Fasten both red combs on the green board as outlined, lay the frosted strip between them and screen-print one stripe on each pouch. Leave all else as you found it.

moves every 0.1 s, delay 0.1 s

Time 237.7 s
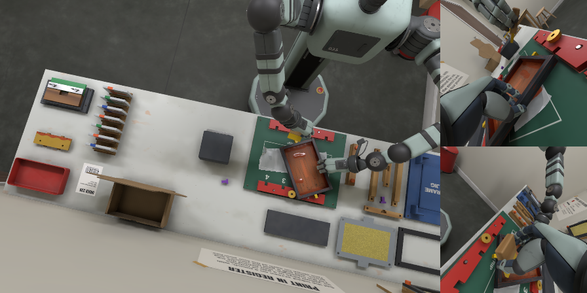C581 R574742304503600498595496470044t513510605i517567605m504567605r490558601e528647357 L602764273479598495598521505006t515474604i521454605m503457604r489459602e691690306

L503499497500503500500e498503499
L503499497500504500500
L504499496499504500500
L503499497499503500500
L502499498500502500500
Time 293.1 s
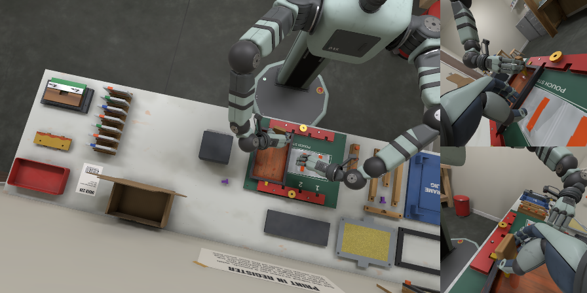C581 R557757304523585548594494466044t514511604i517567605m504567605r489558601e517674342 L583756276480597512587523457023t513479604i517443605m503443605r490442602e664688301

R500503501
R500502501
R501502500 L501500501500499500500
R501502499499500500500
R500502497498500501500
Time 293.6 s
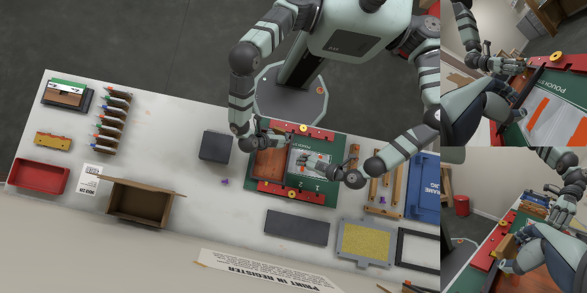C581 R557758304523585548594494467044t514511604i517567605m504567605r489558601e517676342 L583756276480597512588523458023t513479604i517443605m503443605r490442602e664688301

R499503495t501534491i500481496m500486496
R498503492498500501500t500537488i499478495m500485495r500499500 L501499500
R498503489497500501500t500541485i499476494m500484495
R497502487497501502500t501543484i500475494m500483495
R497502487497501502500t500543484r500501500
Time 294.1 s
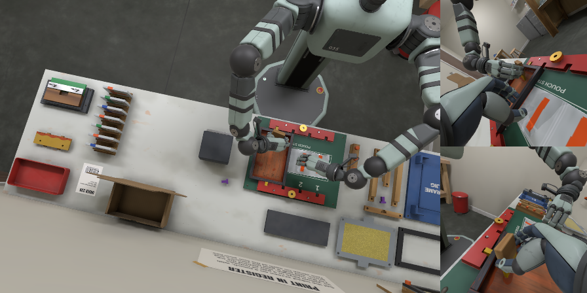C581 R557759299522587544594493467043t516511604i516567605m504566605r489557601e518677341 L583756276480597512588523458023t513479604i517443605m503443605r490442602e664688301

R497502487496500502500
R497502487496500502500
R498502487496500502500r500499500
R498502486496500502500
R497503486496501502500
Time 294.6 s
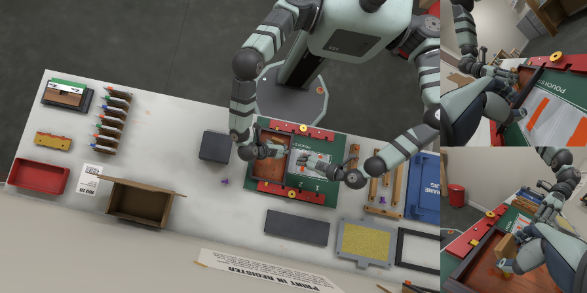C581 R555759292519591538594494468043t515511605i517567605m504566605r489557601e520679339 L583756276480597512588523458023t513479604i517443605m503443605r490442602e664688301

R497503487496501502500
R497503487496500502500
R497503486497500502500t499543484r500501501
R497503486497500501500
R497503487496500501500
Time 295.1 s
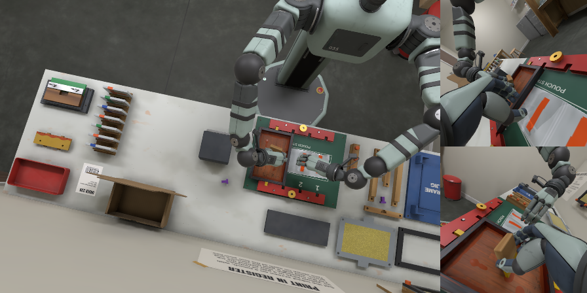C581 R553759284516594531594494468043t514511605i517567605m504567605r489557601e522682337 L583756276480597512588523458023t513479604i517443605m503443605r490442602e664688301

R497503488496500502500
R498503489497500502500
R499503491498500501500
R499503495
R499502498499501500500
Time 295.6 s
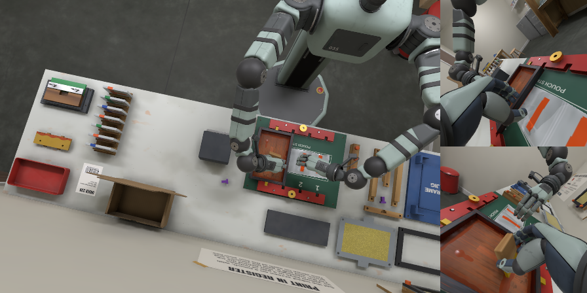C581 R552759277514596526595494468043t514511605i517567605m504567605r489557602e523685335 L583756276480597512588523458023t513479604i517443605m503443605r490442602e664688301

R499502499
hold
Rr501502500
hold
hold
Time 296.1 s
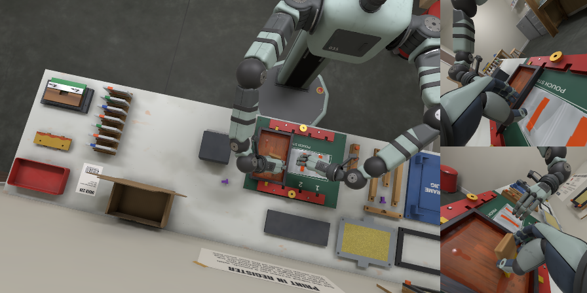C581 R552759277515596525594494468043t514511605i517567605m504567605r489558601e523685335 L583756276480597512588523458023t513479604i517443605m503443605r490442602e664688301

R500491501r501497500
R499480502500500501500 L499500501
R494474504497500502500t502540486i499477494m500483495 L489503503
R487475507494500503500t502532491i499481496m500485496r500503500 L478505506
R478480510489499504500t503531492i499482497 L470507508
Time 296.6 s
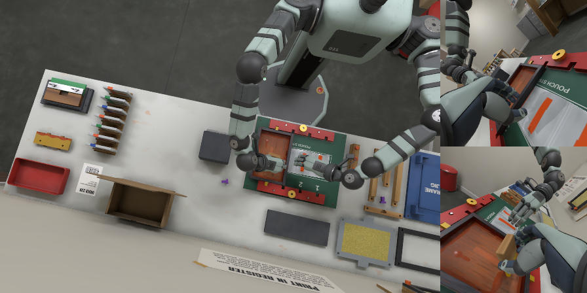C581 R550751277513597522595495468043t510511604i517567605m504567605r490556601e523679337 L580757276480597512588523458023t513479604i517443605m503443605r490442602e662689301

R471485511486499505500 L470509507
R472489511486500505500m501486496r500499500 L479512505
R478492509489500505500r500497500 L489513503
R485494507492500504500 L497513502
R491495504495500503500t504532492r500499500 L501512501
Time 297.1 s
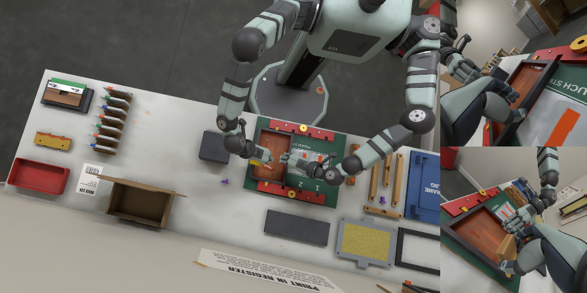C581 R536745281504600500595496469044t510510604i516567605m504567605r490557601e519665346 L568763278480597512588523458023t513479604i517443605m503443605r490442602e651695302

R496497503r499503501 L502507501
R500499501499500500500
hold
hold
Rt504532492m500486497r501500500
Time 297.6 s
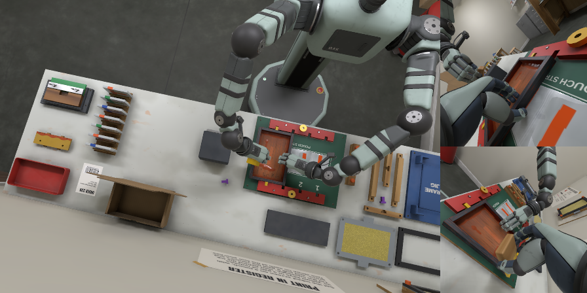C581 R534745282503600496595496469044t511510604i516567605m504567605r489559602e519663348 L568766278480597512588523458023t513479604i517443605m503443605r490442602e650697302

Lt500500501
hold
hold
Lt500498500m500501500r500502500
Lt500495499i500503500m500504500r500505500
Lt500494499r500505500
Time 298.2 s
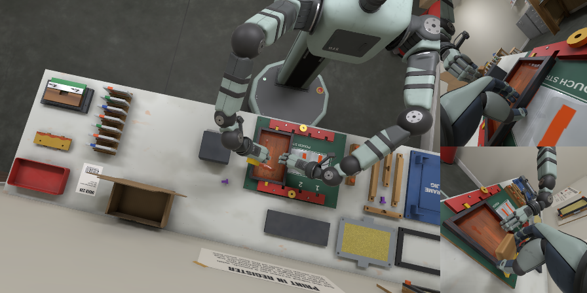C581 R534745282503600496595496469044t513510604i516567605m504567606r490558602e519663348 L568766278480597512588523458022t513478605i517443605m503443605r490442602e650697302

L501500501t500497500i500503500m500505500r500505500
Lt500501500i500503500m500505500r500505500
Li500503500m500505500r500505500
Li500503500m500505500r500506500
Li500503500m500505500r500506500
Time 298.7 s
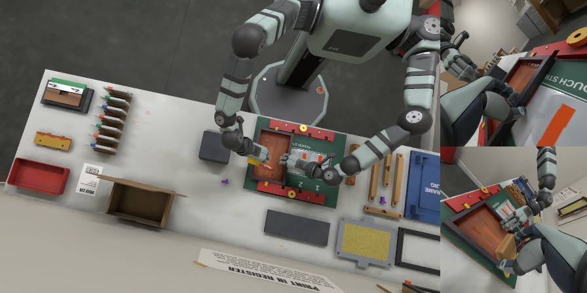C581 R534745282503600496595496469044t513510604i516567605m504567606r490558602e519663348 L568766278480597512588523458014t513476604i517448605m503450605r490450602e650697302

Rt503532492r499499500 Li500503500m500505500r500506500
Li500504500m500505500r500506500
Lm500503500r500506500
Rm500487496r500503500 Li500504500m500500499
Li500504500r500501499
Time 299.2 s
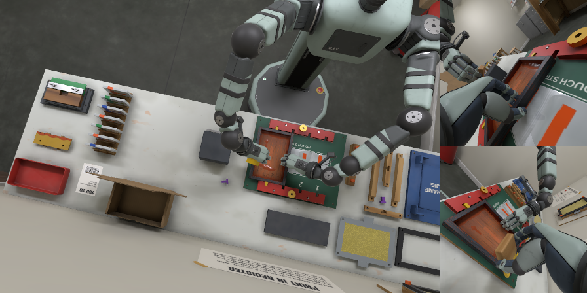C581 R534745282503600496595496469044t513510605i516567605m504567606r489558602e519663348 L568766278480597512588523458010t513477604i517452605m503456606r489459603e650697302

Lt500493499i500502499m500503499
Ri501482497r501497499 Lt501483495i500507496m500506498r500501499
Lt502473490i499513494m501509497r501504498
Lt503471488i499515493m501510495
Lr501505498
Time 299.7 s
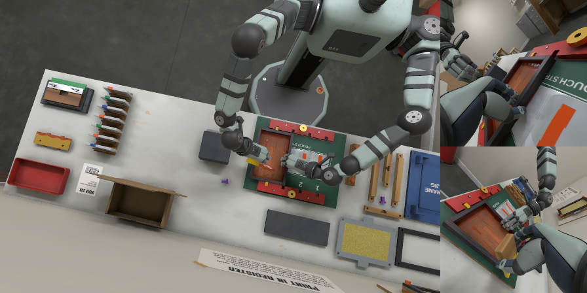C581 R534745282503600496595496469044t514510605i517567605m504567605r490558601e519663348 L568766278480597512588523458006t513474604i518454605m503457605r489460603e650697302

Rr500501501
hold
hold
Rt501532492r499502500 L501499502
L501497502
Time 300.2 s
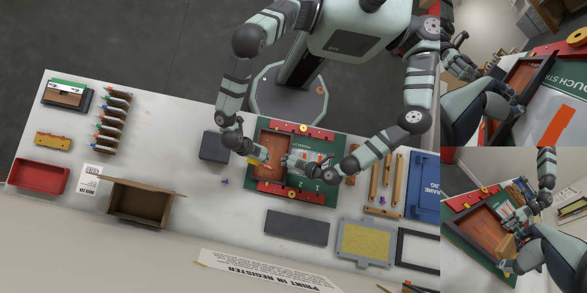C581 R534745282503600496595496469044t514510605i517567605m504567605r490557602e519663348 L568766278480597512588523458006t514474604i519454605m503457605r489460603e650697302

L501493502
Rr500499500 L501489501
L501486501
L501485501
L502485501
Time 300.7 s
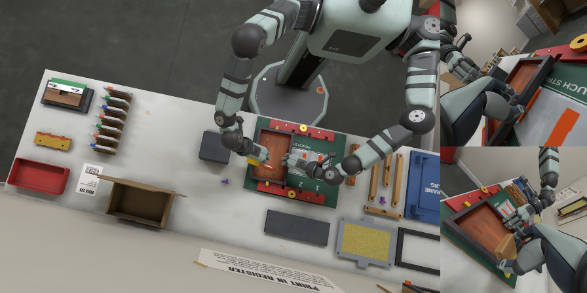C581 R534745282503600496595496469044t513510605i517567605m504567605r489558601e519663348 L568762279480597512588523458006t514474604i519454605m503458605r489460603e651694302

L502486501
Rr500501500 L501491501
hold
hold
hold
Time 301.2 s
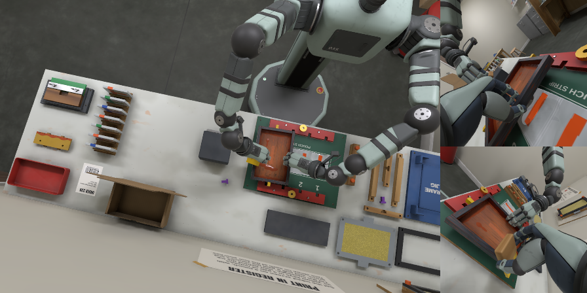C581 R534745282503600496595496469044t513510605i517567605m504567605r489558601e519663348 L568757279480597512588523458006t515474604i519453605m503458605r489461603e651691302

Rr500499500
hold
hold
R501488501 L502498501500499501500
R501477501r500501500 L502497501500498501500
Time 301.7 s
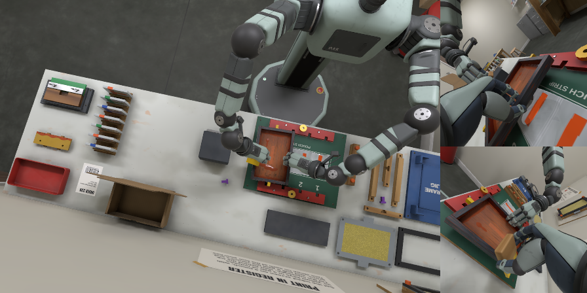C581 R534745282503600496595496469044t513510605i517567605m504567605r489558601e519663348 L568757279480597512588523458006t515474604i519453605m503458605r489461602e651691302

R501467501 L502494501499497501500
R502463501 L501493502499495501500
R502465501 L501492502500493501500t500473488r501503498
R501471501m500487497r500499500 L502491501500492501500
R500479501 L502489501500491502500e513500498
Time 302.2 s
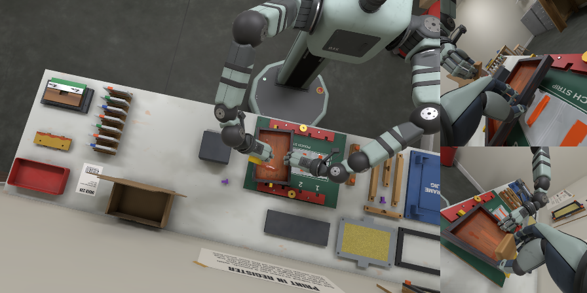C581 R534729282503600496595496469044t513510605i517567605m504567605r489559601e519656353 L568755279478597510591524465006t515474604i519453605m503458605r489461602e655689302

R501486501 L501488501500490502500e515498499
R502493501 L502488501500489502500
Rr500501500 L501488502500489502500
L501488502499490502500
R501499501 L501489501499491501500
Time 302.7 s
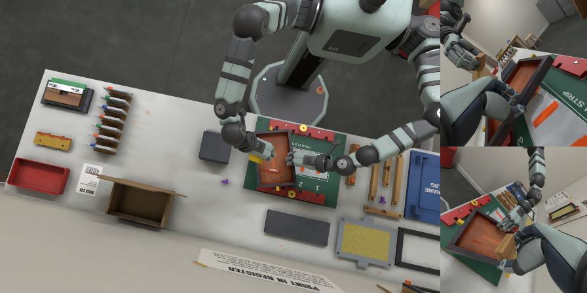C581 R534722282503600496595496469044t513510605i517567605m504567605r489558601e519654355 L568749279474597505595526483006t515474604i519453605m503458605r489460602e663686302

L501489501500491501500
Rr500499500 L501490502500492501500
L502492501499493501500
L501493501499494501500
L501494501500496501500
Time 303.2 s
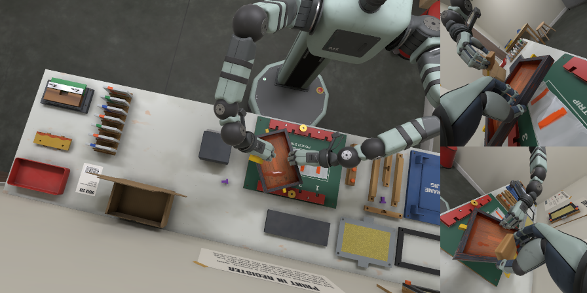C581 R534722282503600496595496469044t513510605i517567605m504567605r489558601e519654355 L568745279473596499596527498006t515474604i519453605m503458605r489460602e667683302

Rr500501500 L501494501500496501500
L501496501500497501500
L501497501499498501500
hold
Rr500499500
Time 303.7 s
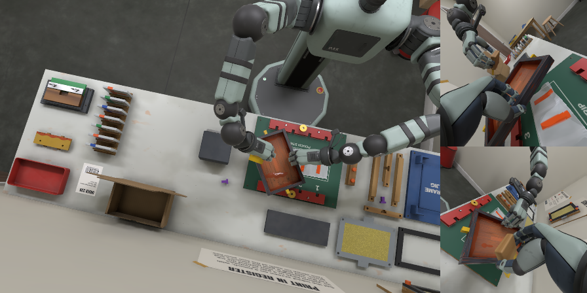C581 R534722282503600496595496469044t513510605i517567605m504567605r489558601e519654355 L568743279472596497596528504006t515474604i519453605m503458605r489460602e669681303

hold
hold
B502497497
Rr500501500 B506488487
L500499501t499473488i498516492r501504498 B512475473
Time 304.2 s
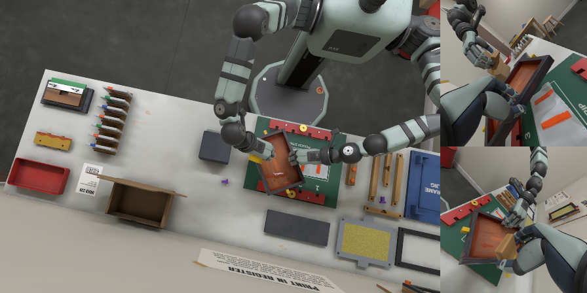C581 R533722282503600496595496469044t513510605i517567605m504567605r489558601e519654355 L568742279472596497596528504006t515474604i519453605m503458605r489460602e668681302

B518463459
B523454449
Rr500499500 B525448443
Lt498475489i502519492r501501500 B525446441
B524447442
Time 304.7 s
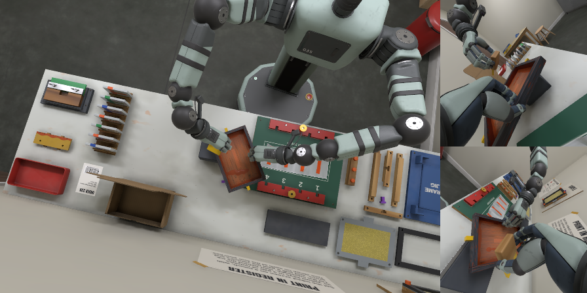C581 R492723291502600496589496454044t513510605i517567605m504567605r489558601e490655366 L526743283472596502595528488005t515472604i514452605m503458605r489462602e629681291

B522452447
Rr500501500 Li499518491m502510494r501504498 B519461456
Li498516492r501506497 B514472468
B508484482
hold
